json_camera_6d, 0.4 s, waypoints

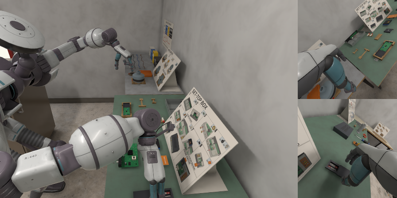R 16 324 640, -6 87 49, 15 49 -86, 59, tips 22 19 153, 33 98 155, 9 98 154. L -180 -227 1296, -5 87 49, -97 -16 19, 68, tips 21 2 153, 21 -118 154, 9 -54 92. Camera 655, 5 -87 -49
{"right": {"position": [0.016, 0.324, 0.640], "rotation": [0.987, -0.021, 0.162, 0.151, 0.494, -0.856], "gripper": 0.059, "thumb": [0.022, 0.019, 0.153], "index": [0.033, 0.098, 0.155], "middle": [0.009, 0.098, 0.154]}, "left": {"position": [-0.180, -0.227, 1.296], "rotation": [-0.245, 0.463, -0.852, -0.968, -0.160, 0.192], "gripper": 0.068, "thumb": [0.021, 0.002, 0.153], "index": [0.021, -0.118, 0.154], "middle": [0.009, -0.054, 0.092]}}

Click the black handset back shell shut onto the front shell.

{"right": {"position": [0.016, 0.328, 0.642], "rotation": [0.986, -0.023, 0.162, 0.152, 0.493, -0.857], "gripper": 0.060, "thumb": [0.022, 0.018, 0.153], "index": [0.033, 0.098, 0.155], "middle": [0.009, 0.098, 0.155]}, "left": {"position": [-0.180, -0.226, 1.296], "rotation": [-0.248, 0.466, -0.849, -0.968, -0.164, 0.192], "gripper": 0.068, "thumb": [0.021, 0.002, 0.153], "index": [0.021, -0.118, 0.154], "middle": [0.009, -0.054, 0.092]}}
